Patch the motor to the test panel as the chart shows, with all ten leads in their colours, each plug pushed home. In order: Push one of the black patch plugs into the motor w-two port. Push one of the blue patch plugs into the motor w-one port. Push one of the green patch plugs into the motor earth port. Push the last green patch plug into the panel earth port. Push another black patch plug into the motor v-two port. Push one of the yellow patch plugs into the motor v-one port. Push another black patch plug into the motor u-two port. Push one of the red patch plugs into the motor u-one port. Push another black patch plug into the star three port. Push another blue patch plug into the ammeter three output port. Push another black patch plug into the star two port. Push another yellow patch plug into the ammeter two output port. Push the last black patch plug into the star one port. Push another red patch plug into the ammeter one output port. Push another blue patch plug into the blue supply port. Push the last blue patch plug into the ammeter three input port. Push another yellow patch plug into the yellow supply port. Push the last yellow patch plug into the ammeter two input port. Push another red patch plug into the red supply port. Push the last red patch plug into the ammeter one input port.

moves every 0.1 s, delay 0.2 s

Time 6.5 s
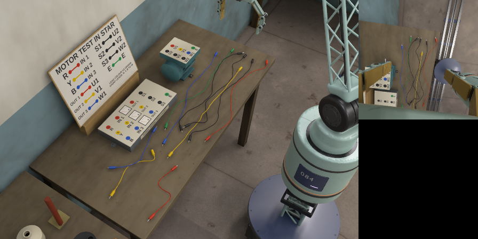C552 R572794625500600500583500445176e617631550

hold
B505500500
B517500500
B532500500
B543501499
B547501499
B542500499
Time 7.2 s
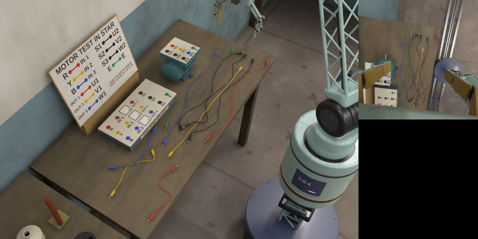C552 R566794615500600499583500445176e610631540

B530500500
B514500500
hold
hold
hold
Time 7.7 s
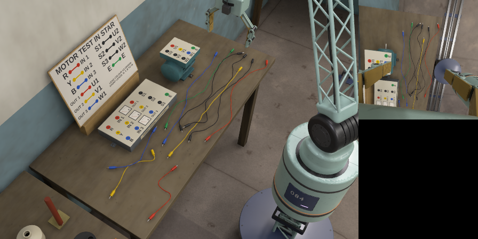C552 R559794604500600501583500445176e603630528

hold
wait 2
R500499500
Re502504496
Re504508494
Re504510492
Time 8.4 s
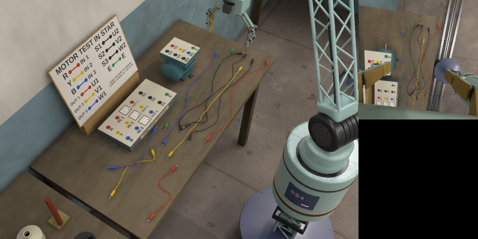C552 R559794604500600500583500445176e603631528

Re505510492
Re505512491
Re506514490
Re506515490
Re505516490
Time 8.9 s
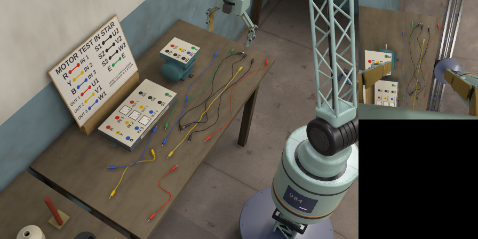C552 R559794604500600500583500445176e606637523

Re505516491
Re505516492
Re504515493
Re504513494
Re503511495
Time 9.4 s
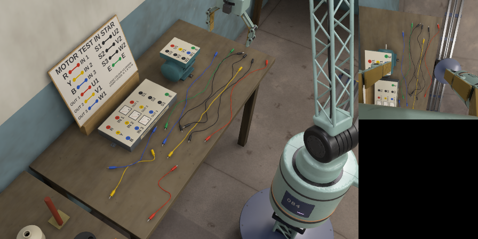C552 R559794604500600500583500445176e609646518

R500501500e502509496
Re501507498
hold
hold
hold
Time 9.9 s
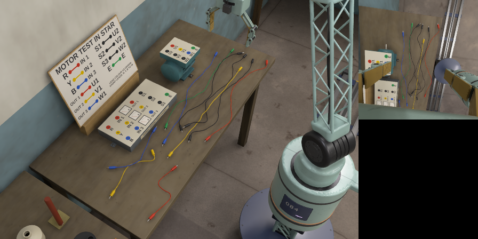C552 R559794604500600500583500445176e610650516

hold
hold
R502504504500500500460
R504509510501500500460
R508517518502503498460
R511523525505507496460
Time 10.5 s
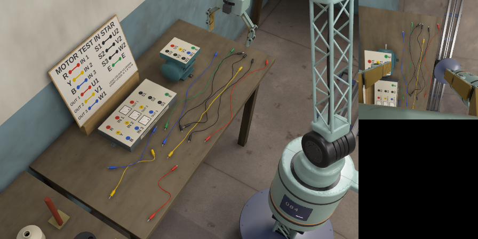C552 R560795606500600500583500445176e610651518

R514530533510511493460
R516534536513515489460
R515534536515517487460
R513532535515516486460
R513531533514516485467
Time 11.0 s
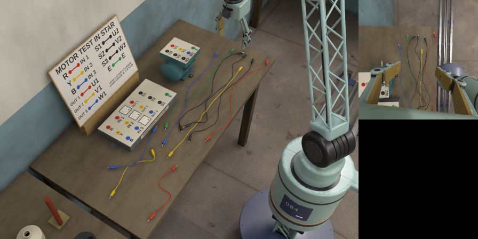C552 R567810621514598512571499429110e601658531

R512533535513517485500
R512533535512517484500
R511530533510515484500
R509529531509514484500
R509527530508513485500
